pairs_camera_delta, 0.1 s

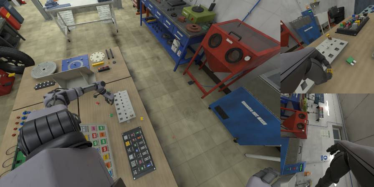R 507 361 364, 95 17 25, 19 -98 -4, 96, tips 15 -12 123, 26 105 124, 5 106 125, -16 106 122, -40 102 103. L -297 99 935, -12 71 69, -99 -14 -2, 0, tips 14 -35 124, 21 -56 125, 5 -44 66, -12 -41 58, -27 -38 53. Base. Camera 1763, 0 -49 -87

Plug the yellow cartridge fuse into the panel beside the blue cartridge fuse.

R: position x=+0 y=+0 z=+0 thumb thumb_x=+0 thumb_y=+0 thumb_z=+0 ring ring_x=+0 ring_y=+0 ring_z=+0 | L: position x=+0 y=-8 z=-16 rotation rx=-0.2 ry=+0.1 rz=-0.1 thumb thumb_x=+3 thumb_y=-10 thumb_z=-3 index index_x=-1 index_y=+9 index_z=-4 middle middle_x=+0 middle_y=+0 middle_z=-2 ring ring_x=+0 ring_y=+0 ring_z=+0 little little_x=+0 little_y=+0 little_z=-1
